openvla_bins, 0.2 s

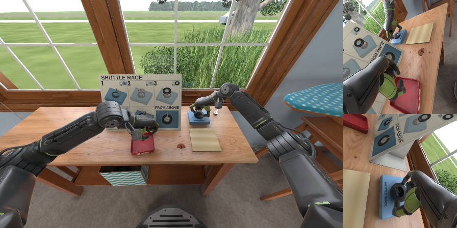R 167 4 690, -1 72 70, -88 -34 34, 32, tips 16 15 108, 16 79 109, 6 45 63, -10 43 56, -22 42 51. L -98 100 520, 1 73 68, -69 49 -53, 7, tips 18 -31 107, 18 -63 108, 6 -44 74, -10 -40 66, -21 -39 60. Base. Camera 507, 0 -74 -68

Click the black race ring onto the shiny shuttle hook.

128 129 129 119 124 132 45 128 128 128 128 128 128 128 128 128 128 128 128 128 128 128 128 128 128 128 128 128 19 128 128 128 128 128 128 128 128 128 128 128 128 128 128 128 128 128 128
